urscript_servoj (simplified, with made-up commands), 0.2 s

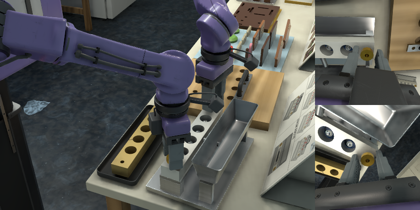R joints 109 -4 51 71 105 72 -8, 527 40 108, 0 0 -100, 73 -68 0, 37. L joints 130 35 24 102 106 59 17, 503 268 108, 0 0 -100, 7 100 0, 37. Torso joints 818. Base. Camera 901 -550 724, -47 68 -57, 83 55 -3
right: servoj([1.9068, -0.0633, 0.8823, 1.2411, 1.8390, 1.2625, -0.1482])
right: rq_move(156)
left: servoj([2.2692, 0.6134, 0.4263, 1.7826, 1.8427, 1.0275, 0.2894])
left: rq_move(154)
set_torso([0.818])
set_base([0.000, 0.000, 0.0000])

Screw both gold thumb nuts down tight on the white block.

right: servoj([1.8882, -0.0448, 0.9167, 1.2420, 1.7885, 1.2890, -0.7634])
left: servoj([2.3006, 0.5585, 0.3706, 1.7894, 1.9211, 0.9713, 0.9012])
set_base([0.000, 0.000, -0.0002])
